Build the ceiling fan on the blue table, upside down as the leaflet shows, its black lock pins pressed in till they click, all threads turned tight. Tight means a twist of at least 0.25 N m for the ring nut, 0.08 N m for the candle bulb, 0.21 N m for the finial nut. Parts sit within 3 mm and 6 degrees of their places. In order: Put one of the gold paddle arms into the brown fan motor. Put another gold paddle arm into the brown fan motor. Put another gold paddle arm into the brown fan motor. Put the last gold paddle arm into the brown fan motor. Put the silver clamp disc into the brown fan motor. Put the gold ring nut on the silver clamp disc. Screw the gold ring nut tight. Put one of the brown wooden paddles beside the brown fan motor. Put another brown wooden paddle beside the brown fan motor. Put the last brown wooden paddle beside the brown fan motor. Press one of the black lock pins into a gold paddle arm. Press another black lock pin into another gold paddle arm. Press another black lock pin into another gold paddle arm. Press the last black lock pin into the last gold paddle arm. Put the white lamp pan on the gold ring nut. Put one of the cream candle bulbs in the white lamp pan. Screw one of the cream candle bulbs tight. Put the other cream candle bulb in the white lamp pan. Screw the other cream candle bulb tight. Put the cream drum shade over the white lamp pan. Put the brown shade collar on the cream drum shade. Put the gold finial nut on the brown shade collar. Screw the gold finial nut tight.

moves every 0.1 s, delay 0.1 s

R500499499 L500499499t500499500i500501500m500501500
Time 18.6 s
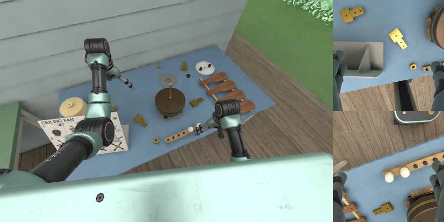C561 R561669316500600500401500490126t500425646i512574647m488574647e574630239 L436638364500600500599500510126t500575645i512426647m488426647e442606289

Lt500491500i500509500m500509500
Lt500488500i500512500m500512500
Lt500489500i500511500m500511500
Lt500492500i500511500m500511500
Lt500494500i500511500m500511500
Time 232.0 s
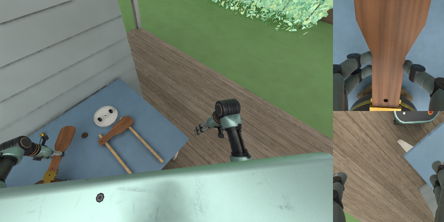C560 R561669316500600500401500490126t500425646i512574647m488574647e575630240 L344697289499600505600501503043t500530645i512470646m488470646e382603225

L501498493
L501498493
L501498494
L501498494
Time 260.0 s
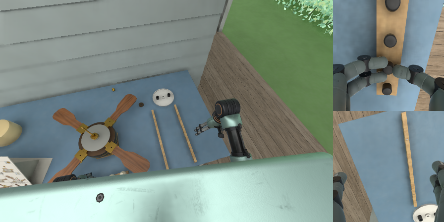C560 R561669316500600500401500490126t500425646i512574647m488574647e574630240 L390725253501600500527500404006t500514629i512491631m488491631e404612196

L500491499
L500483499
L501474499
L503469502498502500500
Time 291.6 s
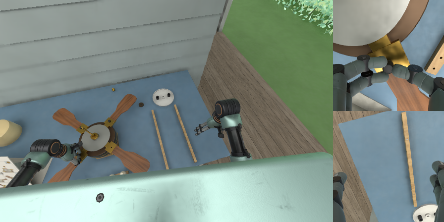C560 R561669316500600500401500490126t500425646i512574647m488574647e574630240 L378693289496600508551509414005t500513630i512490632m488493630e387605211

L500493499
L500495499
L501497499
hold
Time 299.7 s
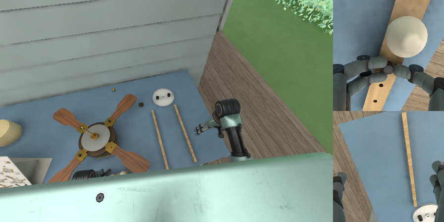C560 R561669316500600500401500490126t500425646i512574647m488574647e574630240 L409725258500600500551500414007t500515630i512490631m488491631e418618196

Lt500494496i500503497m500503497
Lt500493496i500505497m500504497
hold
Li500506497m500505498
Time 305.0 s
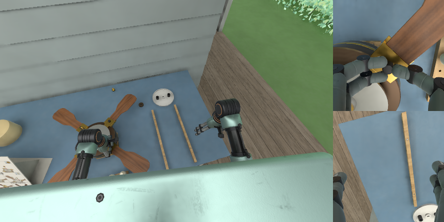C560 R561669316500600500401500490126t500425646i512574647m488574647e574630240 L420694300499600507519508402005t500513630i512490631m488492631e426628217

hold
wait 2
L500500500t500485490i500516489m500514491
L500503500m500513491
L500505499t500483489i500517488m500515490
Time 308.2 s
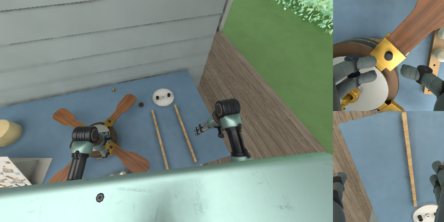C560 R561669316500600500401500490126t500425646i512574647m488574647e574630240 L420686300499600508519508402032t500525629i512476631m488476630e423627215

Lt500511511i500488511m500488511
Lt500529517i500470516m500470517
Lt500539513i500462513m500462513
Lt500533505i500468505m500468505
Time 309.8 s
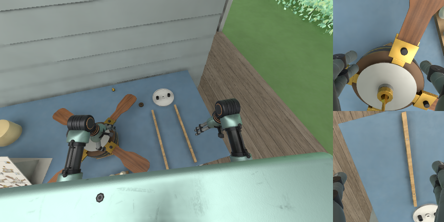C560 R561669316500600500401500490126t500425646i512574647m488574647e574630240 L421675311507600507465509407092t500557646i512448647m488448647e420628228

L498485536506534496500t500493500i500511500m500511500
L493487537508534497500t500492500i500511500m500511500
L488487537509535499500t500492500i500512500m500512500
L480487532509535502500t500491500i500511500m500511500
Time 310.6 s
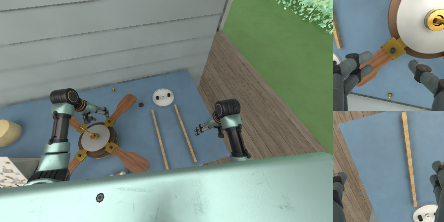C561 R561669316500600500401500490126t500425646i512574647m488574647e574630240 L403665337513598513402515487053t500538646i512468647m488468647e406620251

L445493504501531509500t500497500i500501500m500501500
L442494499498528509500t500494499i500504499m500504499
L442495496497525508500t500485497i500509498m500509498
L445497492496522506500t500499500i500498500m500498500
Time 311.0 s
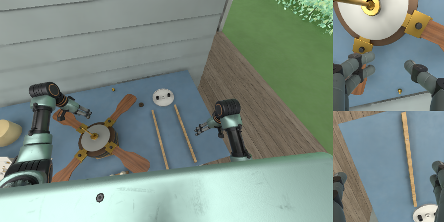C561 R561669316500600500401500490126t500425646i512574647m488574647e575630240 L378663337506600507404504528037t500528644i512474646m488474646e396611256

L449498489496521505500t500503501m500495501
L459498489496517504500
L469498490497513504500
L483498494498508503500
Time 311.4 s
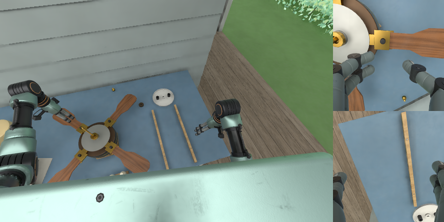C561 R561669316500600500401500490126t500425646i512574647m488574647e575630240 L359663333501600500415501552044t500531645i512470646m488470646e391605260

L495498497
hold
hold
hold
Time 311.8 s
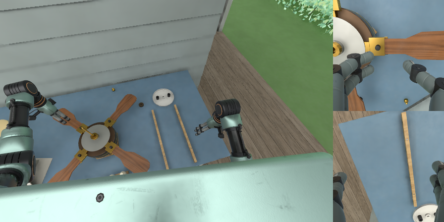C561 R561669316500600500401500490126t500425646i512574647m488574647e575630240 L358663332500600499416500554044t500531645i512470646m488470646e390604260

hold
hold
L502499500
hold
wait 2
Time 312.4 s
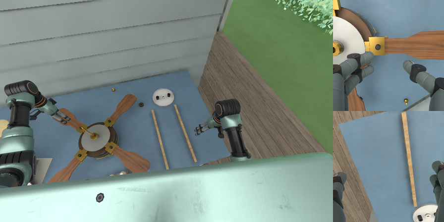C561 R561669316500600500401500490126t500425646i512574647m488574647e575630240 L358663333500600499416500554044t500531645i512470646m488470646e390605260

B501500497
B502498488
B504496475
B506495464
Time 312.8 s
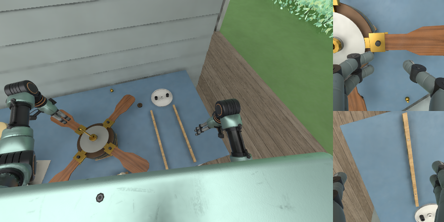C560 R561669316500600500401500490126t500425646i512574647m488574647e576630240 L358663333500600500416501554044t500531645i512470646m488470646e391605261

B508494454
B509492443
B510490435
B511489430
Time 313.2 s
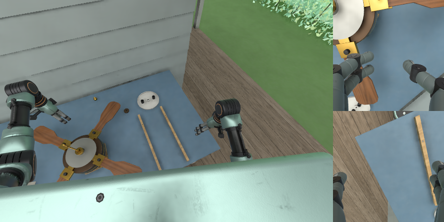C561 R561669316500600500401500490126t500425646i512574647m488574647e575630240 L358663333500600499416501554044t500531645i512470646m488470646e391605260

B512489426
B512489423
B512489423
B512489425
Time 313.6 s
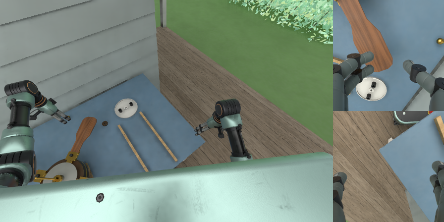C561 R561669316500600500401500490126t500425646i512574647m488574647e575629239 L358663333500600499416500554044t500531645i512470646m488470646e390605260

B512490429
B510491435
B509492444
L500498497501500500500 B508493453
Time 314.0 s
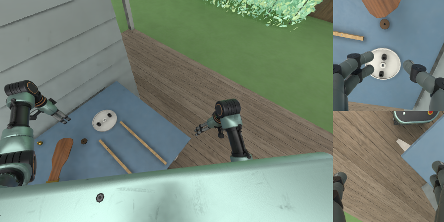C561 R561669315500600500401500490126t500425646i512574647m488574647e575629239 L358663332500600499416500554044t500531645i512470646m488470646e390605259

B506495464
B503497476
B502498488
hold
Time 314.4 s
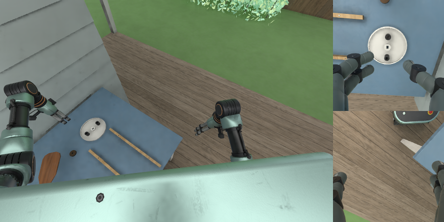C561 R561669316500600500401500490126t500425646i512574647m488574647e574629239 L358663332500600500416500554044t500531645i512470646m488470646e390605259

hold
hold
hold
L502499500
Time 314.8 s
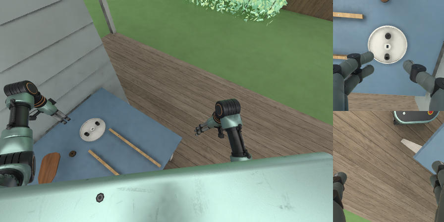C561 R561669316500600500401500490126t500425646i512574647m488574647e575630240 L358663333500600500416500554044t500531645i512470646m488470646e390605260

hold
hold
hold
R501500499
R501503499e500504501 L501503499e501504501
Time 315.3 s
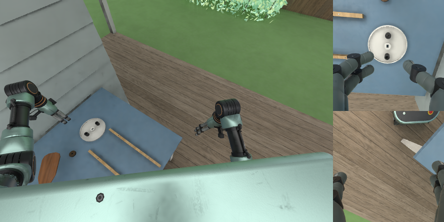C561 R561669316500600500401500490126t500425646i512574647m488574647e575630240 L358663333500600500416500554044t500531645i512470646m488470646e390605260

R501509499e499510501 L501509499e501510501
R501516499e499517501 L501515499e500516501
R501521499e499520501 L501519499e501520501
R501525499e499521500 L501524499e502522502
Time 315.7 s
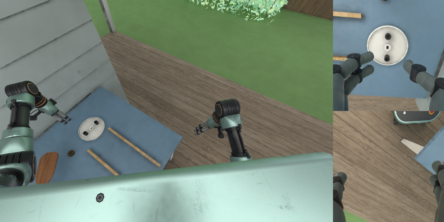C561 R561670316500600500401500490126t500425646i512574647m488574647e574630240 L358664333500600500416500554044t500531645i512470646m488470646e390605260

R500524499e499521500 L501524499e502521502
R500522499e499521500 L501521499e501521502
R501519499e500520501 L500518499e500520501
R501520499e500521501 L500519499e500520501
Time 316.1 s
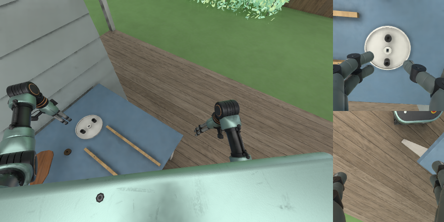C561 R561671316500600500401500490126t500425646i512574647m488574647e574630239 L358665333500600500416500554044t500531645i512470646m488470646e391605260

R501519499e500521501 L501519499e500520501
R501520500e500521501 L501520499e501521501
R501520500e500520501 L501519499e501520501
R501519499e500520501 L501518499e500520501
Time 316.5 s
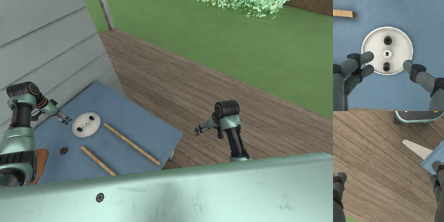C561 R561671316500600500401500490126t500425646i512574647m488574647e574630239 L358665333500600500416500554044t500531645i512470646m488470646e391605260

R501518499e500520501 L501518499e500520501
R501518499e500520501 L501517499e500520501
R501519499e499520501 L501518499e500520501
R500520499e499521501 L500519499e500520501
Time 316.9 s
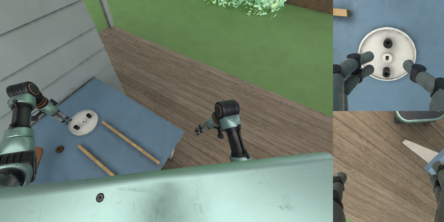C561 R561671316500600500401500490126t500425646i512574647m488574647e574630239 L358665333500600500416500554044t500531645i512470646m488470646e391605260

R500519499e499521501 L500519499e500520501
R501516499e501521502 L501515499e499520500
R501509500e501516503 L501508499e499515500
R501503499
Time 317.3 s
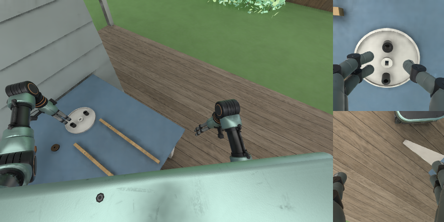C561 R561669316500600500401500490126t500425646i512574647m488574647e575630240 L358663333500600500416500554044t500531645i512470646m488470646e390605260

R501500499 L501499499
hold
hold
hold
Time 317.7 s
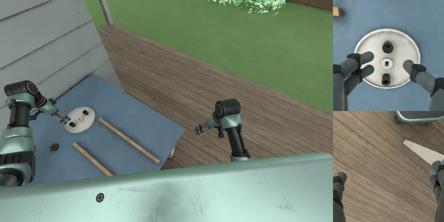C561 R561669316500600500401500490126t500425646i512574647m488574647e575630240 L358663333500600500416500554044t500531645i512470646m488470646e390605260

L501511499
L501524498
L500533497
L500537497
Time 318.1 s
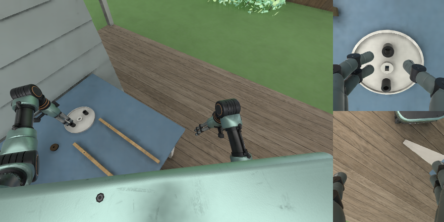C561 R561669316500600500401500490126t500425646i512574647m488574647e575630240 L358672332500600500416500554045t500531645i512470646m488470646e393606261

L501532498
L502523499
L501511499
hold
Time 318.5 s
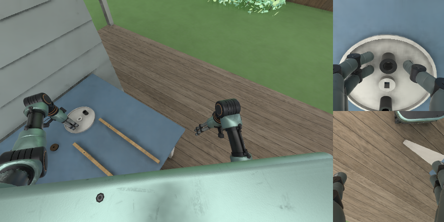C561 R561669316500600500401500490126t500425646i512574647m488574647e575630240 L358683332500600500416500554045t500531645i512470646m488470646e396607264

hold
hold
Lt500497500i500504500m500504500
Lt500489500i500511500m500512500
Lt500489500i500511500
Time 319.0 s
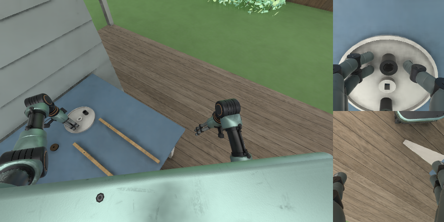C561 R561669316500600500401500490126t500425646i512574647m488574647e575630240 L358683332500600500416500554041t500529645i512472646m488472646e396607264

Lt500489500i500511500m500512500
Lt500497500i500501500m500501500
Lt500493497i500504498m500505498
Lt500483492i500512495m500513494
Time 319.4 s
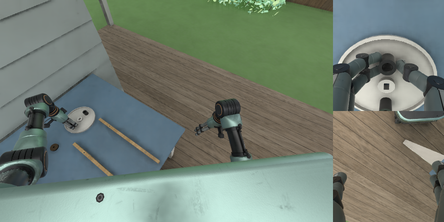C561 R561669316500600500401500490126t500425646i512574647m488574647e575630240 L358683332500600500416500554020t500519645i512481646m488482646e396607264

Lt500473485i500521491m500522490
Lt500473485i500522491m500522490
Lt500473485i500523490m500523490
hold
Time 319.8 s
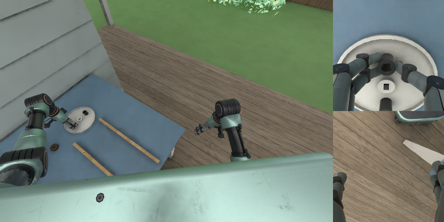C561 R561669316500600500401500490126t500425646i512574647m488574647e575630240 L358683332500600500416500554015t500516643i512483645m488485645e396607264

L500498499t500475487i500521491m500520491
Lt500481491i500517494m500515494
Lt500482492i500516494m500514495
hold
hold
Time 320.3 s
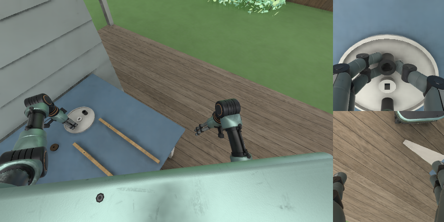C561 R561669316500600500401500490126t500425646i512574647m488574647e575630240 L358683332500600500416500554016t500516644i512483645m488485645e396607264

L500497500
hold
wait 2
L501496499
L501492499
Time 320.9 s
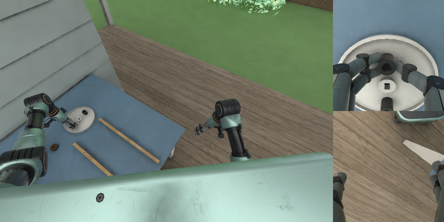C561 R561669316500600500401500490126t500425646i512574647m488574647e575630240 L358683332500600500416500554016t500516644i512483645m488485646e395607264

L501483499
L501475499
L500468498500496500500t500480491i500518493m500516493
L500464498500492500500t500477489i500520492m500519491
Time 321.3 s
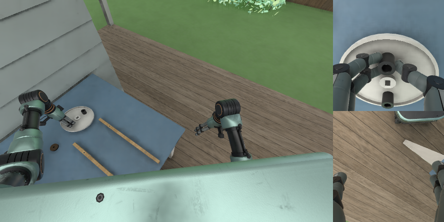C561 R561669316500600500401500490126t500425646i512574647m488574647e575630240 L358673332500600500415500552016t500516644i512483645m488484646e393607260

L500465498500483500500t500474487i500522491m500521490
L501469497500474500500t500473486i500524490m500522489
L500473496500468500500
L500476495501464500500
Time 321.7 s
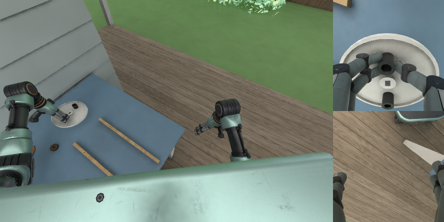C561 R561669316500600500401500490126t500425646i512574647m488574647e575630240 L358660331499600500402499519015t500515643i512483645m488485646e389604258

L500480494501463500500
L500482493501462501500
L500482493501462502500
L501483493501464502500
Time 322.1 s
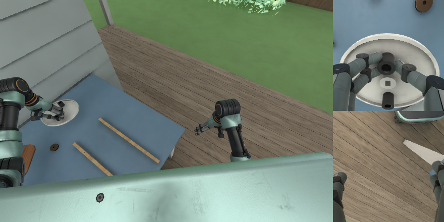C561 R561669316500600500401500490126t500425646i512574647m488574647e575630240 L357653329498600500407498464015t500515643i512483645m488485646e385602254

L500482493501463502500
L501481493502463502500
L501481492502463502500
L501482491501464503500
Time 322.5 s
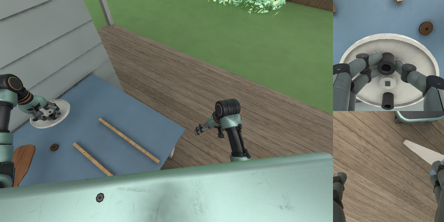C561 R561669316500600500401500490126t500425646i512574647m488574647e575630240 L357646326495600500440497420015t500515643i512483645m488485646e382600250

L501483490501463503500
L502485489502463503500
L502487489502464504500
L502488489501464504500
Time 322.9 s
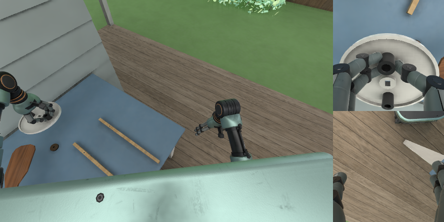C561 R561669316500600500401500490126t500425646i512574647m488574647e575630240 L357640322490600498491497400015t500515643i512483645m488485646e379597246

L501490489501466503500
L501492489502468503500
L501494491501474503500
L502496493501482502500
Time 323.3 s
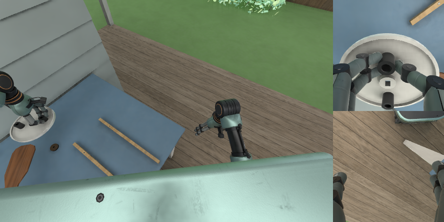C561 R561669316500600500401500490126t500425646i512574647m488574647e575630240 L357637317488599494536499407015t500515643i512483645m488485646e377595244

L502497497501491501500
L501497498500497501500
hold
hold
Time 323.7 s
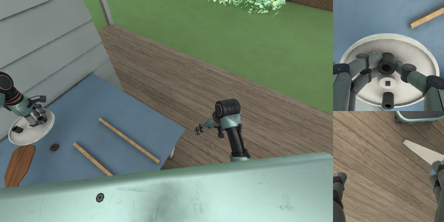C561 R561669316500600500401500490126t500425646i512574647m488574647e575630240 L357637317487599494544500410015t500515643i512483645m488485646e376595243

R501499499
R501496499 L501495499t500475487i500524489m500523488
R501491499e500492501 L501489499e501492501
R501485499e499483500 L501483499e501485501
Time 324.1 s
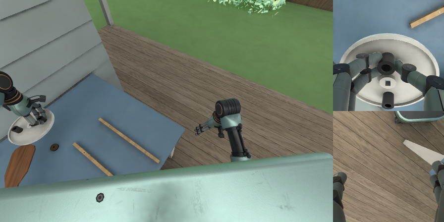C561 R561668316500600500401500490126t500425646i512574647m488574647e575630240 L357636317487599494544500410015t500516643i512483645m488485646e376595243

R501480499e499479500 L501478499e501480501
R501475499e500479502 L502474499e500479501
R501473499e501479502 L501472499e499477502
R501475499e501479502 L501473499e499478501
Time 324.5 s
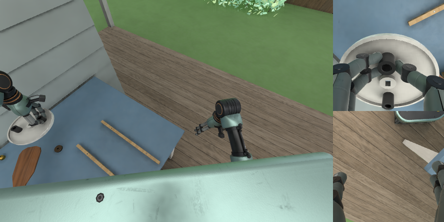C561 R561667316500600500401500490126t500425646i512574647m488574647e575630240 L357635317487599494544500410015t500516643i512483645m488485646e376594243

R501480499e500480501 L502478499e501481501
R501480499e500480501 L502478499e501481501
R501480499e500480501 L501479498e501481501
R501479499e500480501 L501477498e500480501
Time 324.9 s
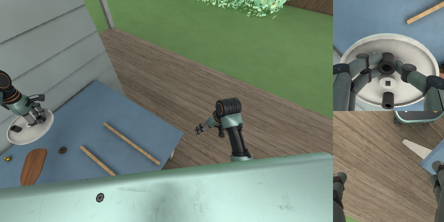C561 R561667316500600500401500490126t500425646i512574647m488574647e575630240 L357635317487599494544500410015t500516643i512483645m488485646e376594243

R501481499e500480501 L501479499e501481501
R501479499e500480501 L501478499e501481501
R501479499e500480501 L502478499e501480501
R501479499e500479501 L502477499e500480501
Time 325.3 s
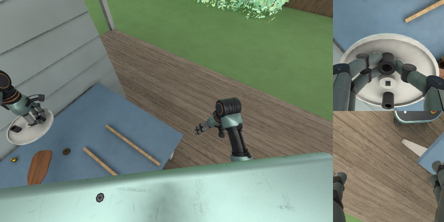C561 R561667316500600500401500490126t500425646i512574647m488574647e575630240 L357635317487599494544500410015t500516643i512483645m488485646e376594243

R502481499e500480500 L502479498e501481501
R501480499e500480501 L501478498e501480501
R501480499e499480501 L501478499e501480501
R501483499e499480500 L501482499e502482501
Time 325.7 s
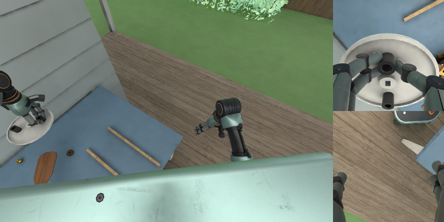C561 R561668316500600500401500490126t500425646i512574647m488574647e575630240 L357635317487599494544500410015t500516644i512483645m488485646e376594243

R501489499e499484499 L501488499e502487501
R501495499
hold
L502497499
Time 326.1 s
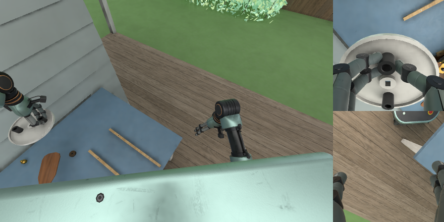C561 R561669316500600500401500490126t500425646i512574647m488574647e575630240 L357637317488599494544500410015t500516644i512483645m488485646e377595243

hold
hold
B500500501
B497498507
B491494520
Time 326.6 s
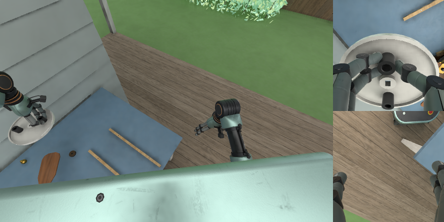C561 R561669316500600500401500490126t500425646i512574647m488574647e575630240 L358637317487599494544500410015t500516643i512483645m488485646e377595242

B485489535
B480485547
B476482558
B473479565
